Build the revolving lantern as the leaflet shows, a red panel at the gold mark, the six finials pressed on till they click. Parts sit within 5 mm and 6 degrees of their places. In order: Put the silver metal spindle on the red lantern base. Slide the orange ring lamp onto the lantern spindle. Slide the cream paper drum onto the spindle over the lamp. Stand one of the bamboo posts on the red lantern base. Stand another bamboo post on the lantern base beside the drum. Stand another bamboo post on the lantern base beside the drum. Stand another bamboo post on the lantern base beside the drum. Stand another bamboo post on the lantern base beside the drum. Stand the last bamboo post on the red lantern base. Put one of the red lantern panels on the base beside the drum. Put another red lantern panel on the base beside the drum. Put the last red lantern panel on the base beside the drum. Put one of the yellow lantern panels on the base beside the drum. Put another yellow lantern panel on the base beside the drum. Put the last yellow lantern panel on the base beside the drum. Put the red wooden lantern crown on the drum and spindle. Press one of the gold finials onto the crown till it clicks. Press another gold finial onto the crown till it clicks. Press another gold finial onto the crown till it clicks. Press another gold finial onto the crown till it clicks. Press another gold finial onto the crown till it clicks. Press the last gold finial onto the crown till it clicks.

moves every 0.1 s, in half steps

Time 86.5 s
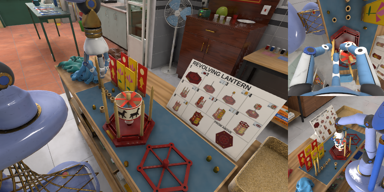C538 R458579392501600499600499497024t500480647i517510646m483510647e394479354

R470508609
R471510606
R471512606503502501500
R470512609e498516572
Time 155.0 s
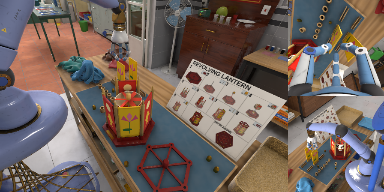C538 R472589449499600500580501560026t500479646i518511647m482511647e412501401

R502516499
R502532499499500498500e498508513
R500540500e497512516
R499540498t500502500i498498500m503498500
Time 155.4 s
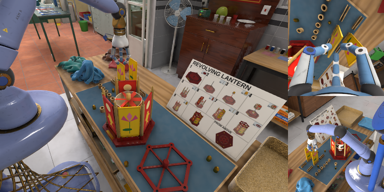C538 R473596449500600499580500560026t500479646i518511647m482511647e411503403

R499532498t500505500i496497500m505497500
R500520500i496497500
Rt500505500i495497500m505497500
R500502500t500505500i495498500m505497500
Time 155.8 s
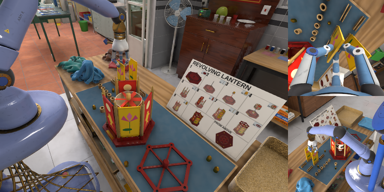C538 R472599449500600499580500560014t500485646i513507647m488507647e412505405

Rt500505500i495497500m505497500
Rt500505500i495497500m506497499
Rt500499500i495497500m501499499
Ri494496499
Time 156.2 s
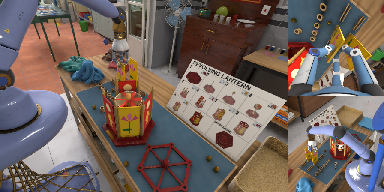C538 R473599449500600499580500560007t500486647i509506648m491506647e412505405

Rt500503499i498498499m502498499
Rt500513495i491494494m512492494
Rt500520490i483489486m521487486
Rt500524486i476484480m525484480
R500498500m523484481
